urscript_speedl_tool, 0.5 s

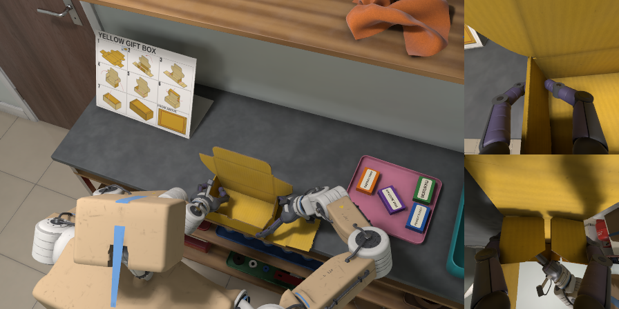R -50 1365 683, -70 68 21, -31 -3 -95, 122, tips 0 -65 148, 0 73 144. L -205 1370 790, 24 61 76, 91 14 -40, 12, tips 0 12 142, 0 -16 144. Base. Camera 1397, -9 83 56, 99 11 0

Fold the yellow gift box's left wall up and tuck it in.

speedl(in_tool([0.000, 0.000, 0.000, 0.00, 0.00, 0.00]), a=5) # right
rq_move(40) # right
set_thumb([0.000, 0.000, 0.000]) # right
set_index([0.000, 0.000, 0.000]) # right
speedl(in_tool([0.002, -0.016, 0.002, -0.22, 0.01, -0.26]), a=5) # left
rq_move(255) # left
set_thumb([0.000, -0.007, 0.001]) # left
set_index([0.000, 0.005, 0.000]) # left
set_base([0.000, 0.000, 0.000])
